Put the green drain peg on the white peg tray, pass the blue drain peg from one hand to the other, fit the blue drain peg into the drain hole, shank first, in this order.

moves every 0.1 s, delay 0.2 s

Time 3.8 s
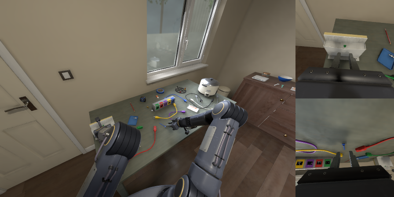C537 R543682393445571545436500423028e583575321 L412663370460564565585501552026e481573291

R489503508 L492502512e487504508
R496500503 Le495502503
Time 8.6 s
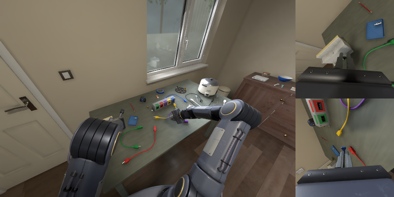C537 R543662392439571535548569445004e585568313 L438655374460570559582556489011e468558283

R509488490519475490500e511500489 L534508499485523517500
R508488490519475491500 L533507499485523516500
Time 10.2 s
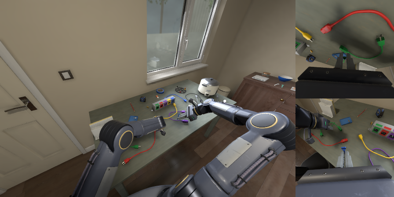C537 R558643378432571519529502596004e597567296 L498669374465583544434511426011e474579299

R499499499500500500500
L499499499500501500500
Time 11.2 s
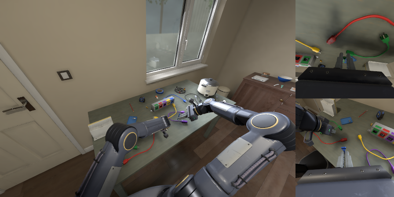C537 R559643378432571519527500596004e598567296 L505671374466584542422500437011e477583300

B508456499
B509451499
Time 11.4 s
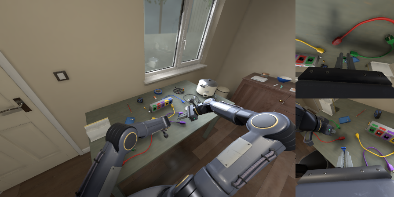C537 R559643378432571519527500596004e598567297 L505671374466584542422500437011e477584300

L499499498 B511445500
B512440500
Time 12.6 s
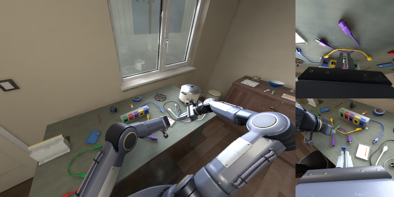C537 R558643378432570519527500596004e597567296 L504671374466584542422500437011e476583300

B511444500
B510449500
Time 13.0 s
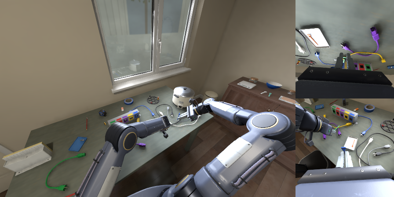C537 R558643378431570518527501596004e597567296 L504671374466584542422500437011e476583300

B506467499
B505474500
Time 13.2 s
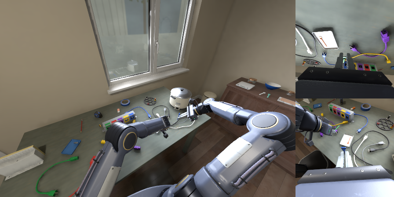C537 R558643378431570518527501596004e597567296 L504671374466584542422500437011e475583300

B504481500
B503488500
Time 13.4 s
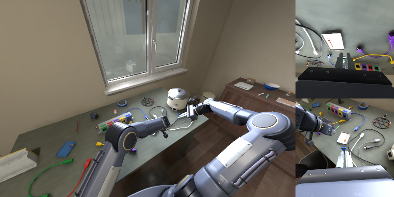C537 R558643378431570518527501596004e597567296 L504671374466584542422500437011e475583300

hold
hold
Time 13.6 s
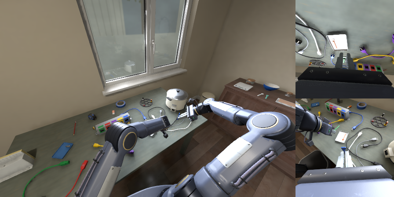C537 R558643378431570518527501596004e597567296 L504671374466584542422500437011e475583300

hold
hold
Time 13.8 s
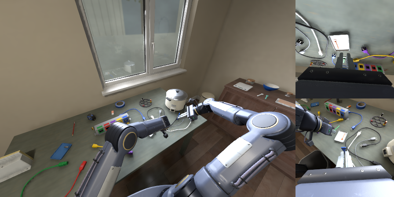C537 R558643378431570518527501596004e597567296 L504671374466584542422500437011e475583300

hold
hold
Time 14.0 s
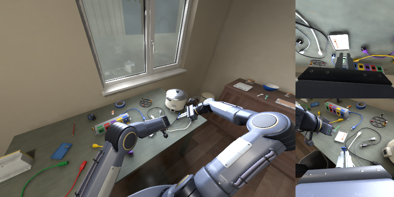C537 R558643378432571519527500596004e597567296 L504671374466584542422500437011e476583300

hold
L500507501
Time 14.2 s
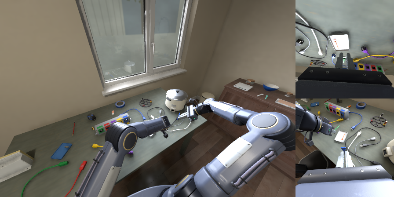C537 R558643378432570519527501596004e597567296 L504671374466584542422500437011e476583300

L502516503500499500500
L503523505
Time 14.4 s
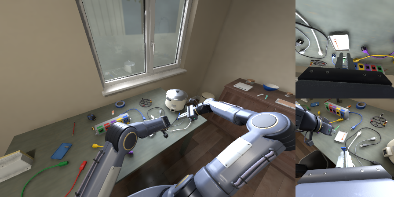C537 R558643378432570519527501596004e597567296 L504671374466584542422500437011e476583300

L504526507501499500500
L503527506
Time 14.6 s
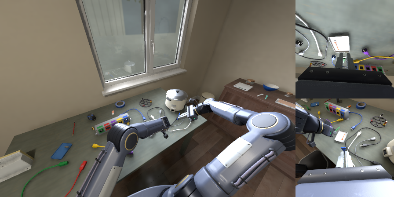C537 R558643378432571519527501596004e597567296 L505674375465584542423500437011e477587301

L502524504
L501519501500500500500
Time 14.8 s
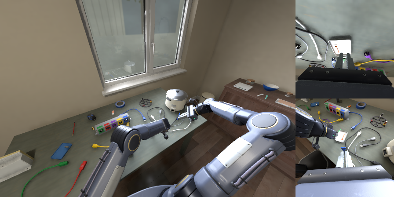C537 R558643378432571519527501596004e597567296 L506680377465584542423500436011e479592303

L500514499
L500510499
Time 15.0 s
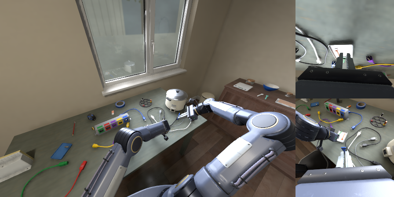C537 R558643378432570519527501596004e597567296 L506686378465584542423500436011e480597304

L499507500500500499510
L499503499500500500507
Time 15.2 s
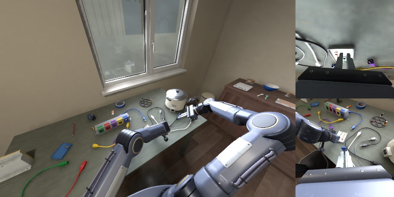C537 R558643378432570519527501596004e597567296 L507690378465584542423500436011e481600304

hold
hold
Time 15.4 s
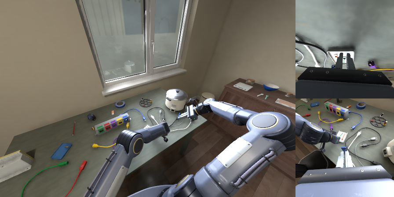C537 R558643378432570519527501596004e597567296 L506691378465584542423500436011e481601305

R498499498 L499497499
R489500494500498500500 L499488499
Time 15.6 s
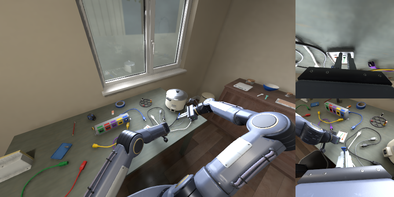C537 R558643378432570519527501596004e597567296 L507692378465584542423500436021e481601305

R478501489500496500500 L499477498501500499500
R468502485500495500500 L496465496502499498500e494472494
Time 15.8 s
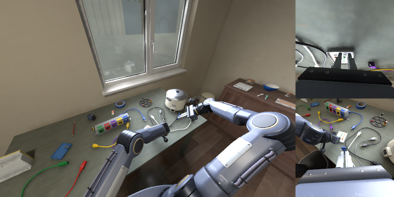C537 R558643378432570518527501596004e597567296 L506691378465584542423500436018e481601305

R463503482500494500500 L491460494504498496500e491462490
R462504482500494500500 L482465488508495491503e481453487
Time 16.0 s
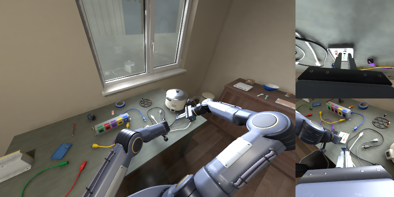C537 R553643376431570516524501597004e596566296 L506687378465584542423500436018e480597304

R462503482501494500500 L472472481512492485500
R461503481501494500500 L465476477513491481500
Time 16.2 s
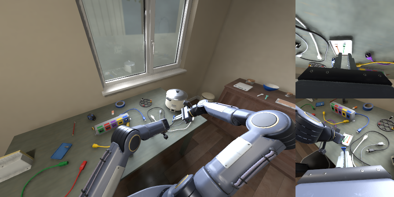C537 R545644372430570513519501598004e595565296 L505678377467583544424504435018e478589302

R461503481500494500500 L464477475512491478504
R460504481500494500500 L463477473510491476500
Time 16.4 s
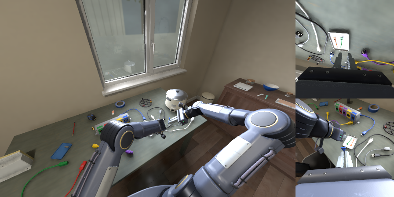C537 R537645368430570510515500599004e594564296 L499672373473582550430519431018e472576297

R460504481500493500500 L463477473508492474500e475460464
R462503482500494500500 L466479474505492474500
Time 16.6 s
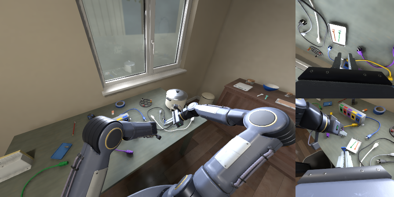C537 R529646364429570507510500599004e592563298 L491667368483581557439537430022e465565291

R466502484500495500500 L470483475501493476500e460478477
R466503484500494500500 L470483475499493476503e433485483
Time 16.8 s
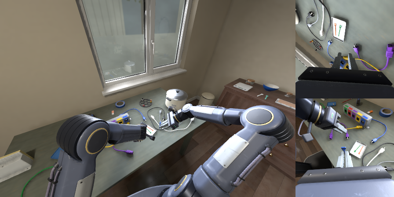C537 R520648360429570503505500600004e591563300 L483661363495579562452552430022e459555283

R464503483500494500500 L467480474497493474500
R462503481501494500500 L465478473494493472500
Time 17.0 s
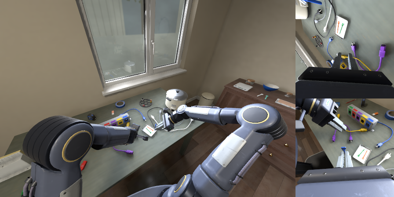C537 R512648357429570500501501600004e589563302 L476657357507578563466561428022e451550277

R460504480501494500500 L464477472491494471500
R461504481500494500500 L465477472489495472503e479490461
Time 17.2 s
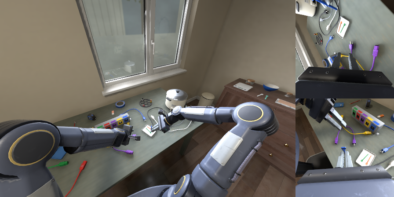C537 R504649353429570497496501600004e588564305 L470653351518576562482564426025e433548272

R460504481500493500500 L464476471485494473500e490491466
R461503482500493500500 L464477471482495475500e494494475
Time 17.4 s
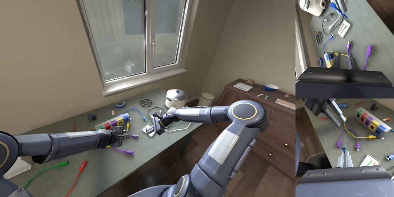C537 R496650349429571494492500600004e586565309 L462648345532575558500561421025e423546263

R461504481500494500500 L463476471479495476500
R460504481500494500500 L466478471476496478500
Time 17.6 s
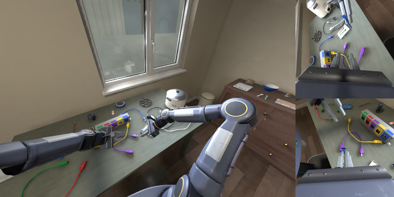C537 R487651345430570490486500599004e581566314 L454643339545573552515551415028e420544255

R460504481500494500500 L474484475475497482500
R461503482501494500500 L488493484479498487503
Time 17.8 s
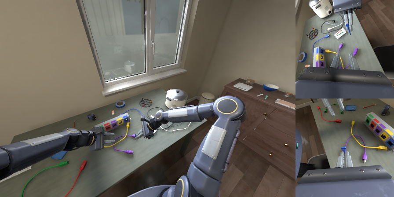C537 R478652341430570487481500598004e576567319 L446638332557570543527534410028e419543250

R461504481501493500500 L508505497489499493500
R464503482500494500500 L521512506497500498500
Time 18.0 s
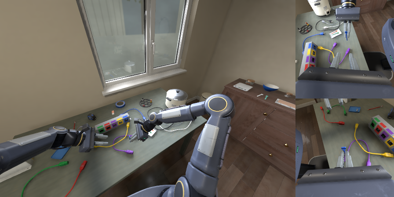C537 R469653337431571483477501597004e570568324 L440634326566569531532512406028e418543250

R470503485500495500500 L522512508
R479502489500497500500 L516509505
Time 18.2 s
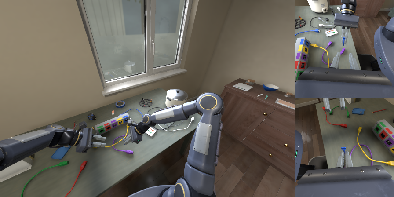C537 R461654333432571480472500596004e563569328 L441635325569567525533501406028e418544253

R491500494
L502500500
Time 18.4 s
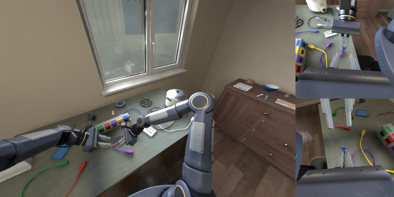C537 R454655330433571477468500595004e556570330 L446638327570567524533500406031e418545256

hold
hold
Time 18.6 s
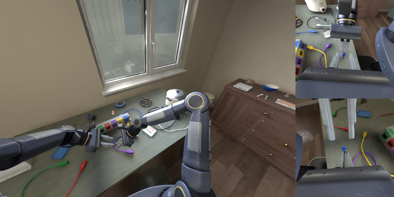C537 R451656328434571476467500594004e554570331 L448639327570567524533500406031e419545257

hold
hold
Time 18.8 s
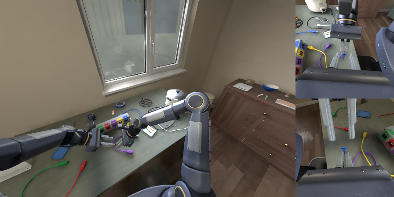C537 R451655328433571476467500594004e554570331 L448639327570567525533500406031e419545258

hold
hold
R501499500
L501499499
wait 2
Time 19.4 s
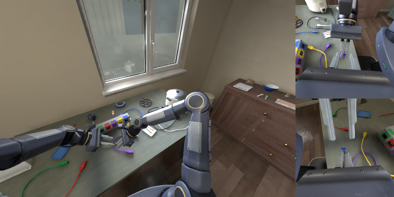C537 R451655329433571476467500594004e554570331 L448639327570567525533500406031e419545258

L503502501
L506505502
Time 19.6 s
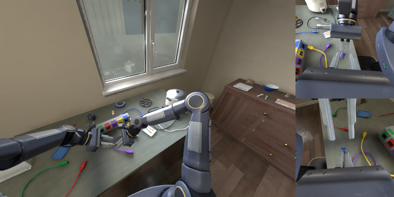C537 R451655329433571476467500594004e554570331 L448639327570567525533500406031e419545257

L508506503
L508506502500499500500
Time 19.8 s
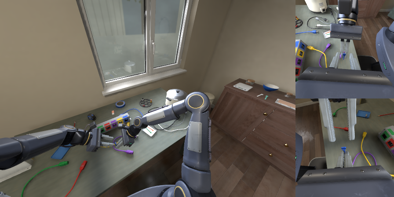C537 R451655329433571476467500594004e554570331 L449640328570567525533500406031e419545258

L508506502
L507505502
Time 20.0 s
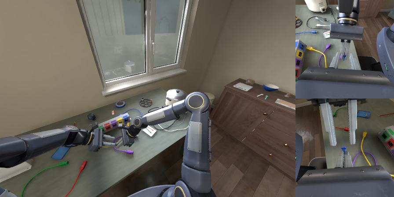C537 R451655329433571476467500594004e554570331 L451641329570567525533500406031e419546260

L504503501
hold
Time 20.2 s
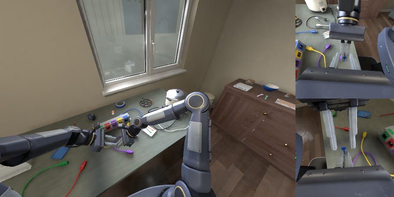C537 R451655329433571476467500594004e554570331 L452643329569567525534500406031e419546261

hold
L500499499500500500469
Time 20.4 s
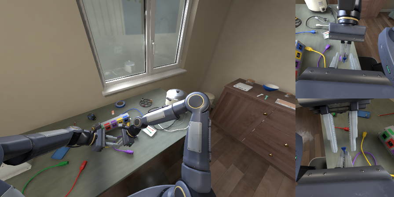C537 R451655329433571476467500594004e554570331 L453644330569567525534500406031e420546262

hold
hold
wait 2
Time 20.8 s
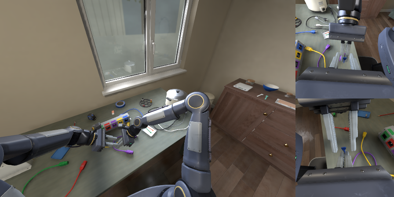C537 R451655329433571476467500594004e554570331 L453643330569567525534500406025e420546262

hold
R500500499501499500526
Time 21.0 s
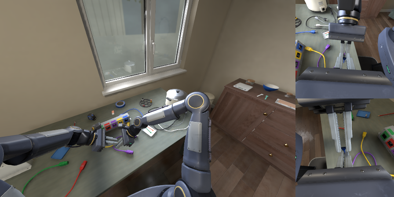C537 R451655329433571476467500594004e554570331 L453643330569567525534500406011e420546262

hold
hold
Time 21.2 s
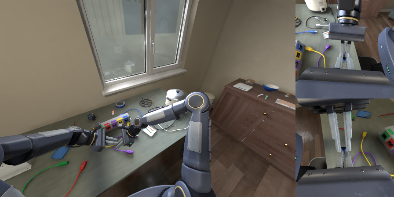C537 R451655329433571476467500594004e554570331 L453643330569567525534500406011e420546262

R501500499500500500500
hold
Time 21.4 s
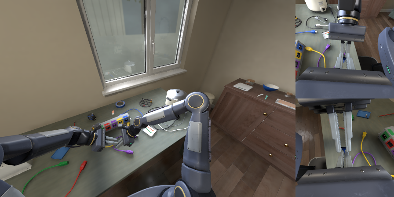C537 R451655329434571476466500594004e554570331 L453644330569567525534500406011e420546262

hold
R501497499 L499499498
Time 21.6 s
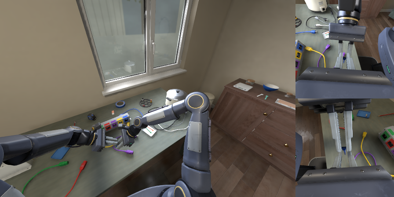C537 R451656329434571476466500594026e554570331 L453643330569567525534500406011e420546262

R508490502 L493498496
R517483505 L485498493
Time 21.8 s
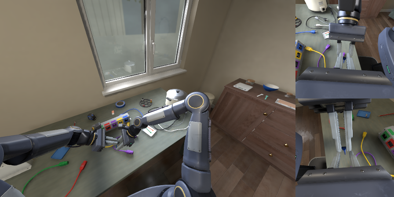C537 R451656329434571476466500594030e554570331 L453643330569567525534500406011e420546262

R526477508 L476497490500499500500
R533473511 L467497489500497500500
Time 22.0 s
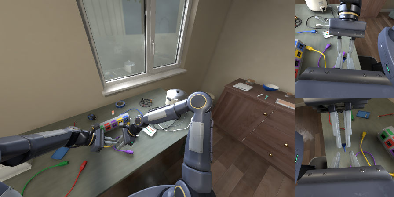C537 R454653330434571476466500594030e556569330 L451643329569567525534500406011e419546261

R538473512 L458498487500491500500
R537477512 L453500487500486499500
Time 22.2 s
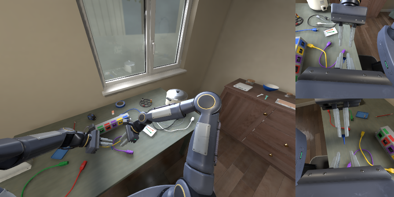C537 R460647332434571477467500594030e562566326 L444643327569567526535500406011e418546259

R533480511 L449501487500483499500
R525485508 L449502487500482500500
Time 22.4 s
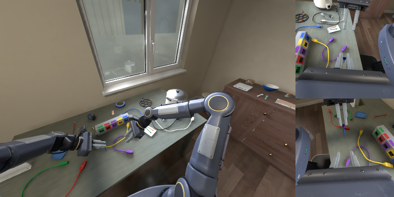C537 R469642335434571477467500594030e568564321 L435642324567567532543500410011e415546256

R514492504 L448502487500481500500
L449502487500482500500
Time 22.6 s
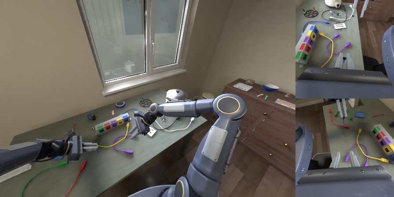C537 R475638337433571477467500594030e573561316 L423643321563567540555500416011e413546253

L447502487500482500500
L448502487500482500500
